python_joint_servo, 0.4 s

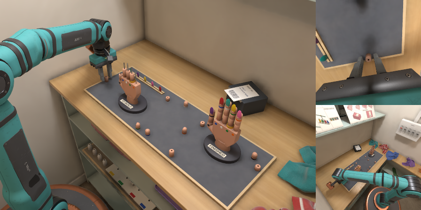R joints -44 -3 110 0 73 -64, 461 386 891, -1 -1 -100, -95 -30 1, 31. Camera 224 -632 1604, 33 68 -66, 90 -44 0
arm.servo_j([-0.767, -0.045, 1.917, 0.000, 1.275, -1.113])
arm.gripper.move(0.031)

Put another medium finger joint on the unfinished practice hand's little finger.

arm.servo_j([-0.767, -0.047, 1.924, 0.003, 1.264, -1.114])
arm.gripper.move(0.000)
